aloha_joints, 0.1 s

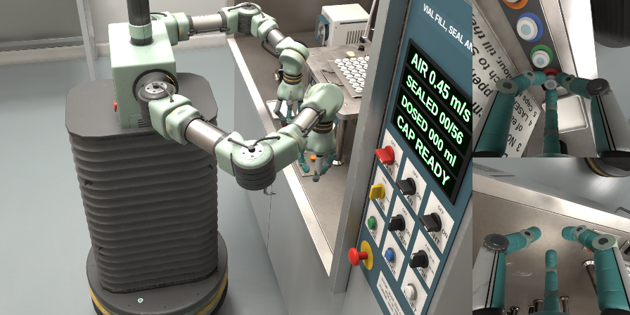R joints 94 65 -83 107 -128 123 106, 449 -372 125, 0 0 -100, 27 96 0, 34, tips 0 -25 147, 22 13 147, -22 12 147. L joints 90 14 -93 92 -123 104 -125, 493 9 41, -1 -1 -100, -99 -17 1, 16, tips 0 15 147, 15 -8 147, -13 -7 147. Torso joints 256. Base. Camera -29 -1459 1093, 18 76 -62, 98 -22 1
[1.564, 0.249, -1.629, 1.605, -2.143, 1.811, -2.184, 0.11, 0.000, 0.015, 0.147, 0.015, -0.008, 0.147, -0.013, -0.007, 0.147, 1.639, 1.130, -1.455, 1.870, -2.238, 2.144, 1.843, 0.24, 0.000, -0.025, 0.147, 0.022, 0.013, 0.147, -0.022, 0.012, 0.147, 0.256, 0.000, 0.000, 0.000]

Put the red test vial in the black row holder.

[1.577, 0.249, -1.626, 1.607, -2.135, 1.820, -2.187, 0.14, 0.000, 0.018, 0.146, 0.017, -0.010, 0.146, -0.016, -0.009, 0.146, 1.639, 1.130, -1.455, 1.870, -2.238, 2.144, 1.843, 0.24, 0.000, -0.025, 0.147, 0.022, 0.013, 0.147, -0.021, 0.013, 0.147, 0.256, 0.000, 0.000, 0.000]
